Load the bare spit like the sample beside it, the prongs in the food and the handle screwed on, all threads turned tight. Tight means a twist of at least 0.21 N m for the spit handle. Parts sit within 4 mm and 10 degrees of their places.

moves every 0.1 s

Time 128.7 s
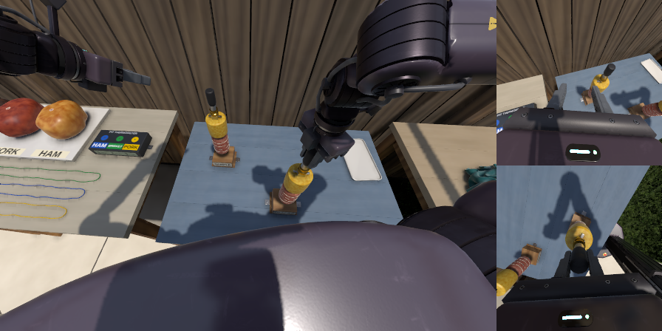C560 R538595307499600500531500405029e608517283 L427566351533565568590500456049e370548244

R502502499500556499500
R502502499500555499500e496496502
R502502499500555499500
R502502499500555499500
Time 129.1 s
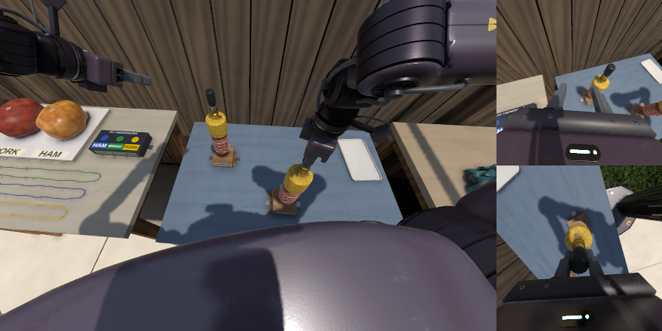C560 R538596307499600500450500413029e608515283 L427566351533565568590500456049e370548244

R502502499500555499500e497500503
R502502499499553499513
R502502498500540499500
R502502498500522499500
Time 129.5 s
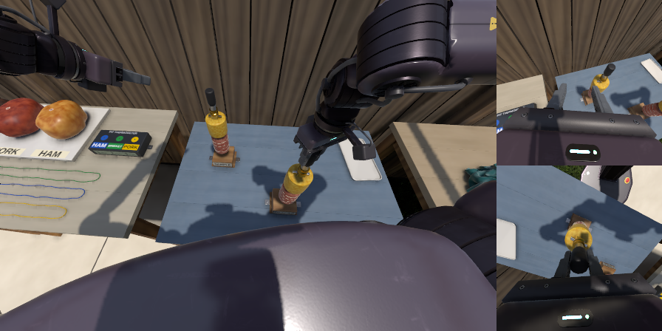C560 R538595307500600500408500462031e608516283 L427566351533565568590500456049e370548244

R502502499499491499500e497497502
R501500499500462499500
R500498499500450500500e498495500
R501498498500449500500
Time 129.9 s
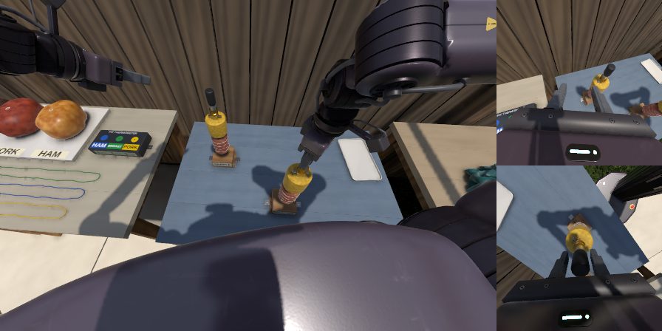C560 R538596306500600500441500419042e607515283 L427566351533565568590500456049e370548244

R501498499500449500500
R500499499500448500500e498496500
R500500499500448500500
R500499499500448500500e498496499
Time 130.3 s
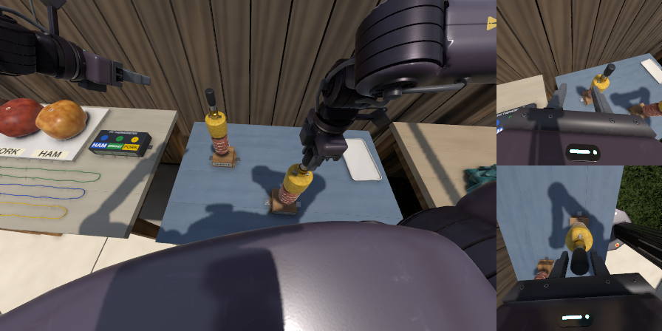C560 R538596306500600500516500401042e607514282 L427566351533565568590500456049e370548244

R501499499500448500500
R501500499500448500500e499497499
R501500499500448500500
R500499499500449500500
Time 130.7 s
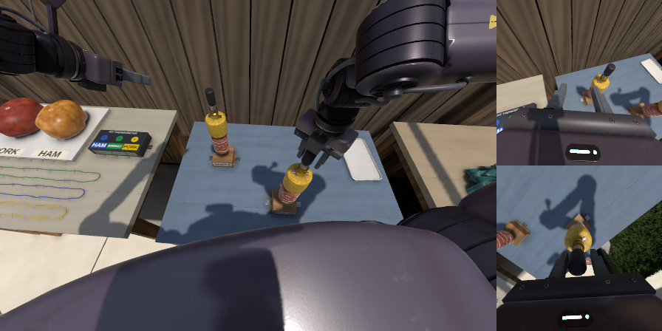C560 R538595307501600500582499442042e607513282 L427565351533565568590500456049e370547244

R500499499500449500500e498496500
R501500499500448501500
R501500499500448501500e499497498
R501500499500448500500
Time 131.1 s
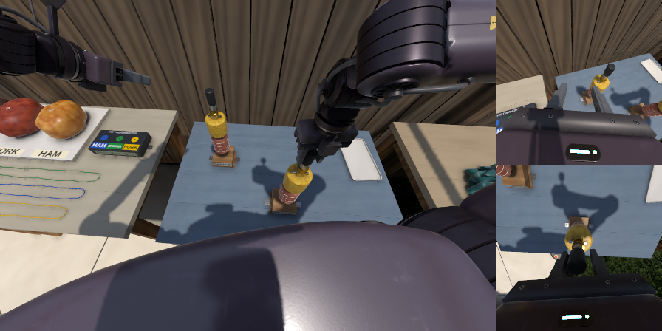C560 R538595307500600500599500517042e607512281 L427566351533565568590500456049e370548244

R500499499500448500500
R500499498500448500500e497496500
R501500499500448500500
R501500499500449500500
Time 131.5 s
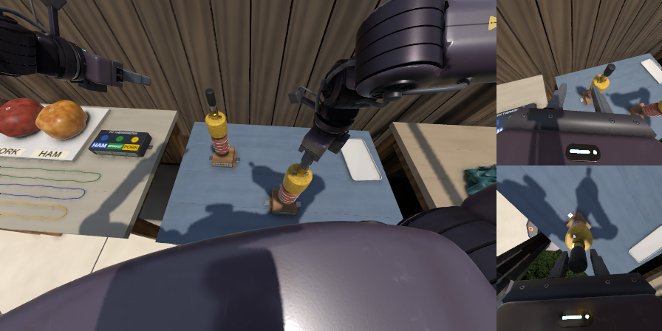C560 R538596307501600500557500582042e606511280 L427566351533565568590500456049e370548244

R500499499500449500500e497496499
R500499499500448500500
R501500498500448500500e500503503
R501500498499448500500
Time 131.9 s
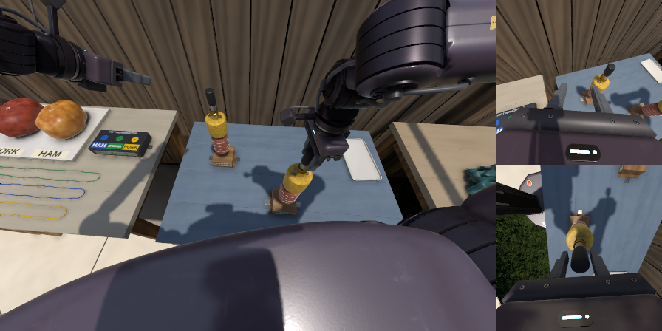C560 R538596306501600500481500598042e606511280 L427566351533565568590500456049e370548244

R501500499499448500500
R500499500500448501493
R500499499500449501500
R501499498500452500500e497495499
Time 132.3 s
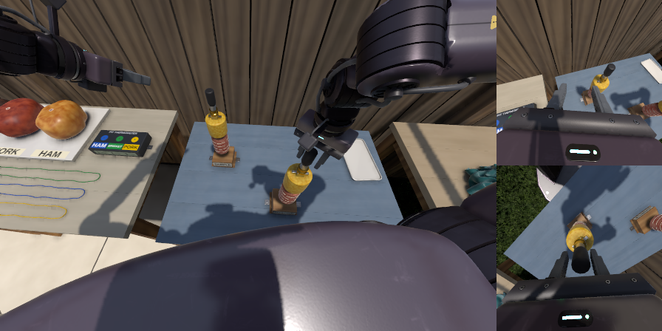C560 R538595306500600500417500556042e607512280 L427566351533565568590500456049e370548244

R501500498500470500500
R500500499500490500493
R500500499500499500493
R501499499500500500493
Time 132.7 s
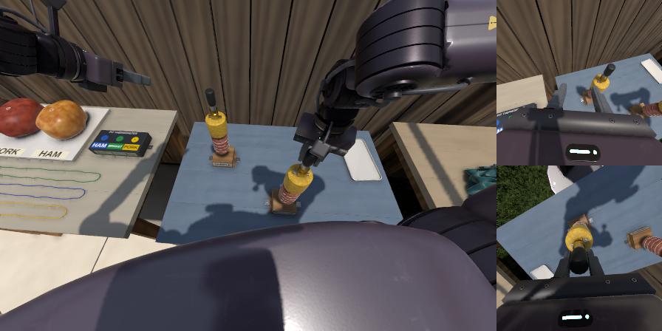C560 R538596306500600500409500541029e606511280 L427566351533565568590500456049e370548244

R501499499
hold
R501499499500500500493
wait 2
R500500499500523499500
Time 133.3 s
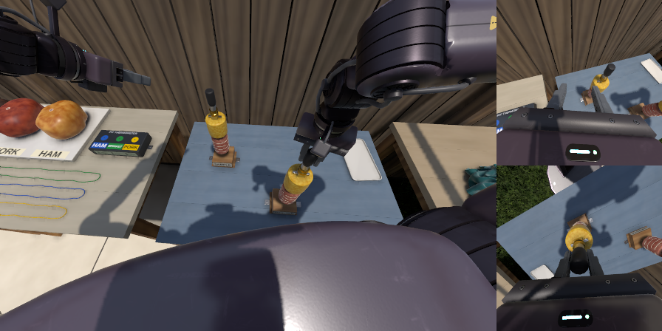C560 R538596307500600500409500540029e606511280 L427566351533565568590500456049e370548244

R500502499500547499500
R501502499500554500500e499502503
R502502499501554500500
R502502498501555499500
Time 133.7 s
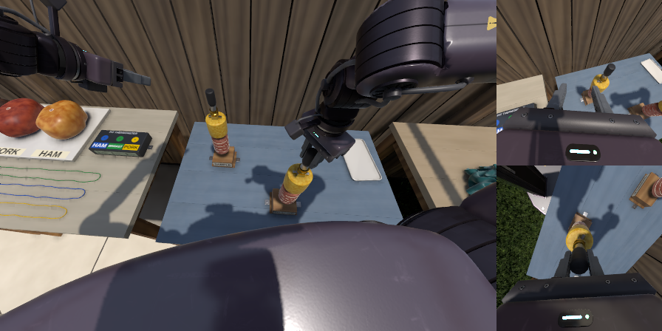C560 R538596307500600500462500592029e607512281 L427566351533565568590500456049e370548244

R501502499500555499500e498501504
R501502499500554499500
R501502499500554499500
R502502499500555499500e498501503
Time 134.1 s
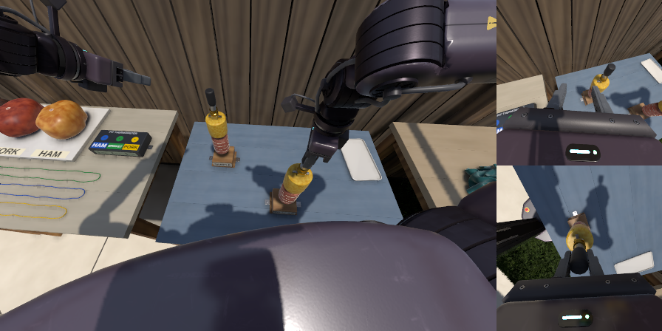C560 R538596307500600499542501591029e607514282 L427566351533565568590500456049e370548244

R502502499500555499500
R502502498500554499500
R502502498500554499500e497499503
R502502499500555499500
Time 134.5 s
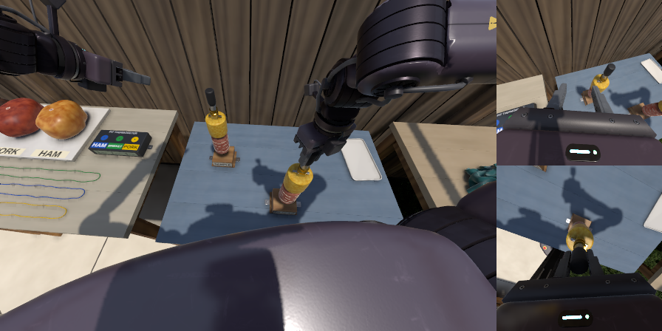C560 R538596307499600500595501530029e607515282 L427566351533565568590500456049e370548244

R501502499500555499500
R501502499500555499500e497500504
R502502499500555499500
R502502498500554499500
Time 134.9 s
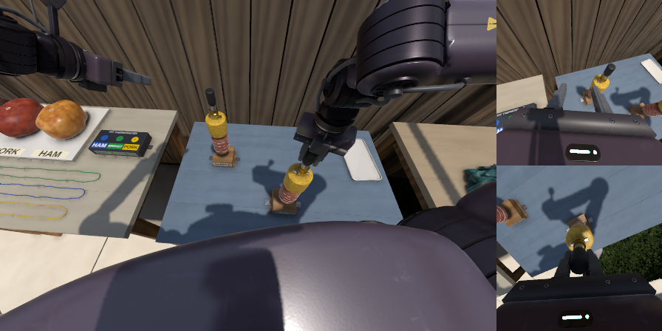C560 R538596307499600500586500449029e608516283 L427566351533565568590500456049e370548244

R501502498500554499500e497500504
R501502498500555499500
R502502499500555499500
R502502499500555499500e497497502
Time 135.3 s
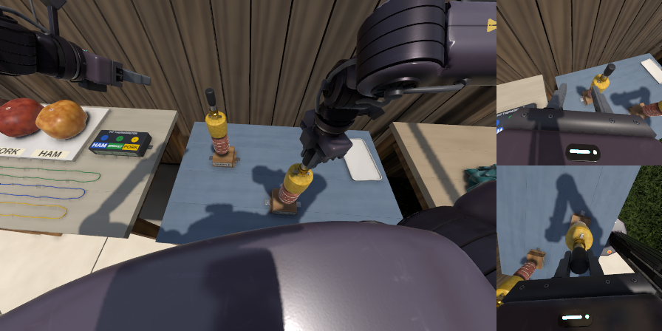C560 R538596307499600500520500402029e608517284 L427566351533565568590500456049e370548244

R502502499500555499500e495490498
R502502498500555499500
R502502498500554499500e497498502
R502502499500554499500
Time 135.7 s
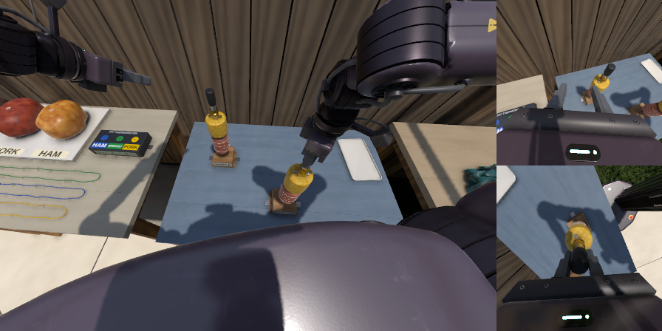C560 R538596307499600500441500419029e608515283 L427566351533565568590500456049e370548244

R502502499500552499513
R502502499500540499500e497499503
R502502499500521499500
R501501498500489499500
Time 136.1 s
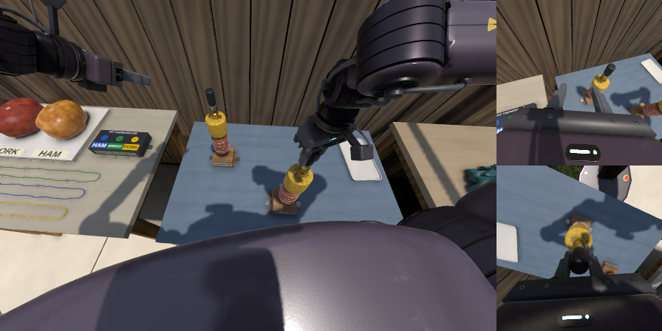C560 R538596307499600500406500465030e608516283 L427566351533565568590500456049e370548244

R501501498500462499500
R501499499500450499500e497495501
R501498499500448500500
R500498499500448500500e498495499
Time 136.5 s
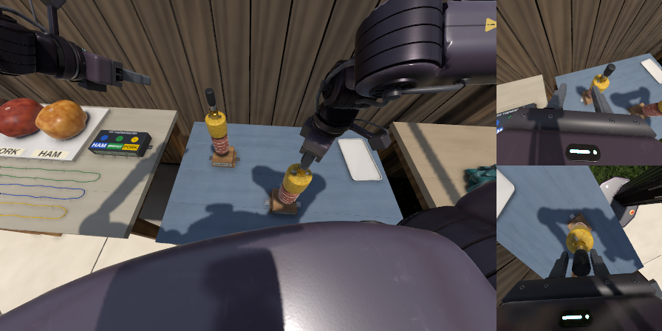C560 R538596307500600500449500414042e607515283 L427566351533565568590500456049e370548244

R500499499500448500500
R501499499500448500500
R501500499500449500500e498497499
R501500499500449500500
